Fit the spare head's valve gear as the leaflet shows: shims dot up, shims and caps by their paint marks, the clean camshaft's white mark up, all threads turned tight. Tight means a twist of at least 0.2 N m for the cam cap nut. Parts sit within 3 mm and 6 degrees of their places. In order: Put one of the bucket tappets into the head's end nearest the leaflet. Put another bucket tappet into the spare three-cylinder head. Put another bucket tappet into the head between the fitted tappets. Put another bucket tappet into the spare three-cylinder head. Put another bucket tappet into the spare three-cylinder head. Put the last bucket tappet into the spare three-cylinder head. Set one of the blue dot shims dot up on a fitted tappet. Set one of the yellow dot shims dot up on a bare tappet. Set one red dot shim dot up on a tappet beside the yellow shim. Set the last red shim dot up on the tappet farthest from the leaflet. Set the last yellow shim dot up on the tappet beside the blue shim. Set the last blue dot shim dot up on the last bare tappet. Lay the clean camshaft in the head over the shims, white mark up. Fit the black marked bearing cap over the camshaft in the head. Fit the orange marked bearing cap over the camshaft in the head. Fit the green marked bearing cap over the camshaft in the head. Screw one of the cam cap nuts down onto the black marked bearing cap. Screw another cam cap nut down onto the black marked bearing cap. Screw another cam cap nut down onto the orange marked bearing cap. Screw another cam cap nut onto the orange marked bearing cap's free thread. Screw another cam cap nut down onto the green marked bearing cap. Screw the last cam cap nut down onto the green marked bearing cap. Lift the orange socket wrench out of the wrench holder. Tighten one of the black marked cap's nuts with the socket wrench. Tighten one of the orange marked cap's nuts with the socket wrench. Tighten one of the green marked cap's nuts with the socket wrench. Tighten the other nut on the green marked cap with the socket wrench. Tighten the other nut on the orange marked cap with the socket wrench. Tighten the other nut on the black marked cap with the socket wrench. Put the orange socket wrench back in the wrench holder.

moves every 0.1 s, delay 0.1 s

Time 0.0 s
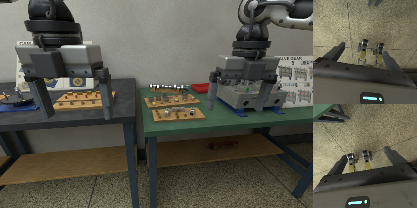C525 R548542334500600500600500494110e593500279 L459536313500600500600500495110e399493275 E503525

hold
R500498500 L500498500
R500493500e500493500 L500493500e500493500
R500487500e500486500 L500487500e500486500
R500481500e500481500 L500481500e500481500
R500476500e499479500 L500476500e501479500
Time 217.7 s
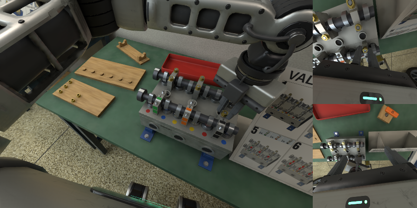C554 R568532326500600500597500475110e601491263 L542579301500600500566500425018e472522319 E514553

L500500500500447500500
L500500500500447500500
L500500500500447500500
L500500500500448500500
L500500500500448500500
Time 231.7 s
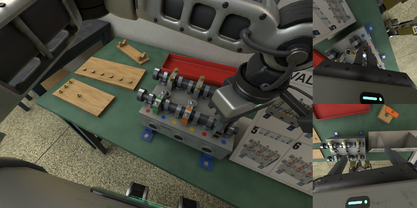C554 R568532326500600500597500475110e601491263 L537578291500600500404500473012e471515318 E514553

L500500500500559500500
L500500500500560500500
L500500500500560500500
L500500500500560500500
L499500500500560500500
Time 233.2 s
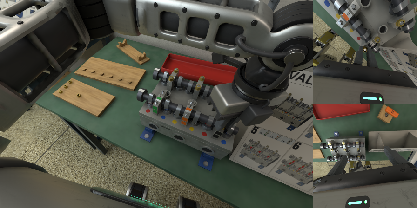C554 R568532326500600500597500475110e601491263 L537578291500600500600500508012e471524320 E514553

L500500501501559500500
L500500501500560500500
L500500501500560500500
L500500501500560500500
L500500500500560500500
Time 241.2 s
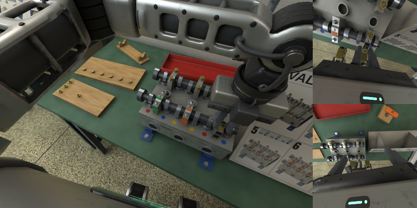C554 R568532326500600500597500475110e601491263 L537578292500600500597500476019e470525320 E514553

L500500499500441500500
L500500500500442500500
L500500500500442499500
L500500500500441499500
L500500500500441500500
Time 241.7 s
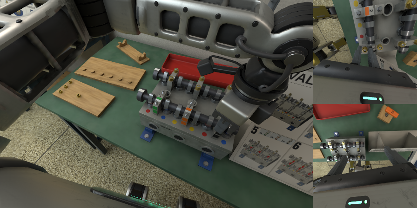C554 R567532326500600500597500475110e601491263 L537578291500600500566500575019e471523319 E514553

L500500500500441500500
L500500500500441500500
L500500500500441500500
L500500500500441500500
L500500500500442500500
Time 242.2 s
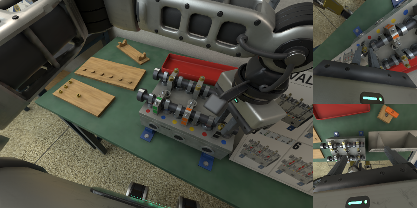C554 R568532326500600500597500475110e601491263 L537579291500600500464500593019e471521319 E514553

L500500500500442499500e499491499
L500500500500441499500
L500500500500441500500
L500500500500441500500
L500500500500445500500
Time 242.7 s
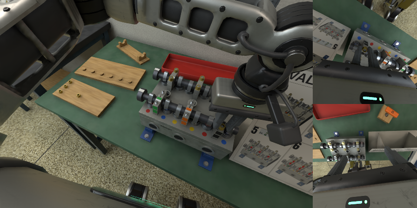C554 R568532326500600500597500475110e601491263 L537578291500600500401500511019e470517319 E514553

L500500500499466500500
L500500500499488500500
L500500500500498500500
hold
hold
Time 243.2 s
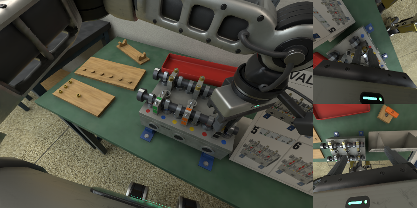C554 R568532326500600500597500475110e601491263 L537578291500600500405500469019e470516318 E514553

L500500500500500500489
hold
hold
hold
L500500500500504500500
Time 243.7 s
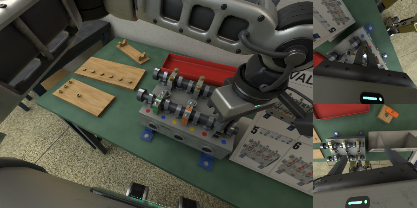C554 R567532326500600500597500475110e600491263 L537578291500600500405500469012e470515318 E514553

L500500500500525500496
L500500500500546500500
L500500500500556500500
L500500500500558500500
L500500500500559500500
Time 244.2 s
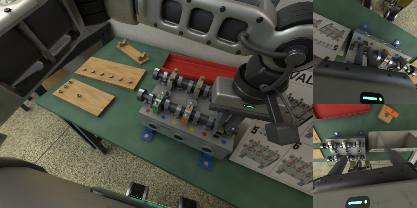C554 R567532326500600500597500475110e601491263 L537578291500600500407500536012e471517319 E514553

L500500500500559500500
L500500500500559500500
L500500500500559500500
L500500500500559500500
L500500500500559500500
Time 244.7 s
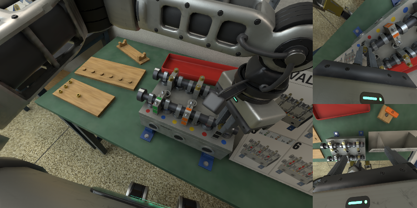C554 R568532326500600500597500475110e600491263 L537578291500600500489500599012e471521319 E514553

L500500500500559500500
L500500500500558500500
L500500500500558500500
L500500500500559500500
L500500500500559500500
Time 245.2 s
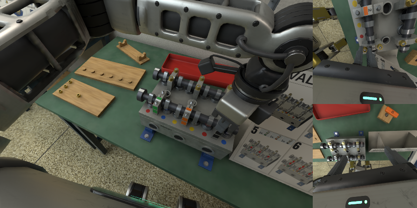C554 R568532326500600500597500475110e600491263 L537579291500600500583500556012e471523319 E514553

L500500500500559500500
L500500500500559500500
L500500500500559500500
L500500500500559500500
L500500500500558500500
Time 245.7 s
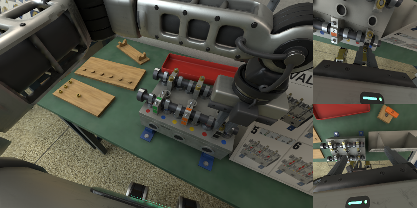C554 R568532326500600500597500475110e601491263 L537579291500600500588500452012e471525319 E514553

L500500500500558500500
L500500500500559500500
L500500500500559500500
L500500500500555500500
L500500500500535500500
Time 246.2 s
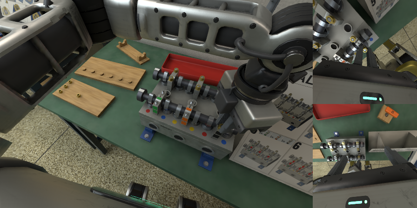C554 R568532326500600500597500475110e600491263 L537579291500600500499500400012e471526320 E514553

L500500500500513500510
L500500500500502500507
hold
hold
L500500500500496500500
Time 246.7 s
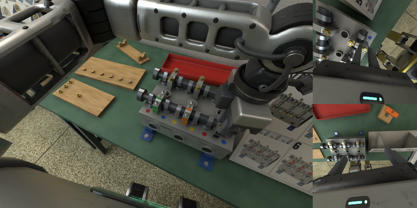C554 R568532326500600500597500475110e601491263 L537579291500600500478500402019e471526320 E514553

L500500500500475500500
L500500500500454500500
L500500500500444500500
L500500500500441500500
L500500500500441500500
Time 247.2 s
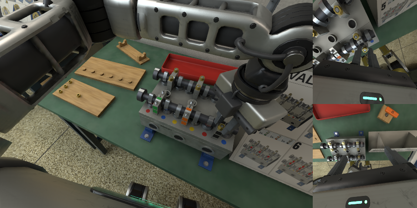C554 R568532326500600500597500475110e601491263 L537579291500600500544500410019e471526319 E514553

L500500500500441500500
L500500500500441500500
L500500500500441500500
L500500500500442499500
L500500500500442499500
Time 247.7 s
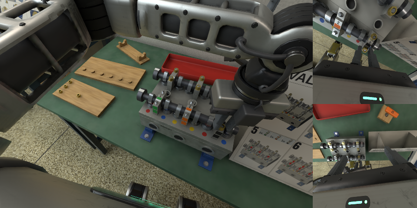C554 R568532326500600500597500475110e600491263 L537579291500600500600500498019e471524319 E514553

L500500500500441500500
L500500500500441500500
L500500500500441500500
L500500500500441500500
L500500500500441500500
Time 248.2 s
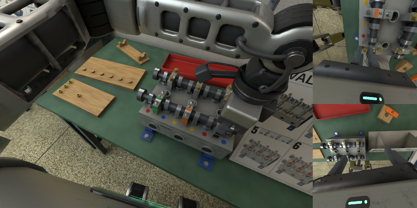C554 R568532326500600500597500475110e601491263 L537579291500600500548500588019e471523319 E514553

L500500500500442499500
L500500500500442499500e498493500
L500500500500441500500
L500500500500441500500
L500500500500441500500
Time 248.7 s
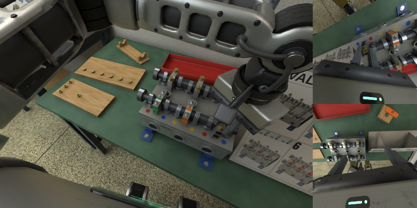C554 R567532326500600500597500475110e601491263 L537579291500600500444500583019e471520319 E514553

L499500500499441500500
L500500500499441500500
L500500500500442500500
L500499500500446500500
L500500500500465500500
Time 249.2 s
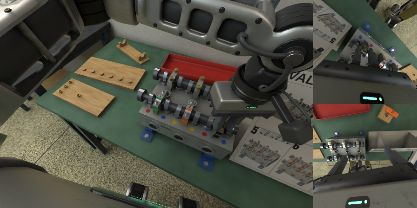C554 R567532326500600500597500475110e601491263 L537579291500600500400500490019e470517319 E514553

hold
hold
hold
L500499500500500500489
hold
L500500500
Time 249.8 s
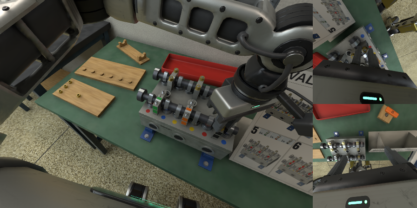C554 R568532326500600500597500475110e601491263 L537579291500600500405500470018e470516319 E514553

hold
L500500500500513500500
L500500500500536500496
L500500500500553500500
L500500500500558500500
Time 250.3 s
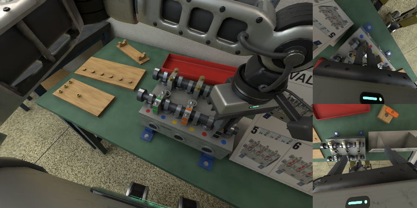C554 R568532326500600500597500475110e601491263 L537579291500600500400500493012e470517319 E514553

L500500500500559500500
L500500500500559500500
L500500500500559500500
L499500500500559500500
L499500500500558500500
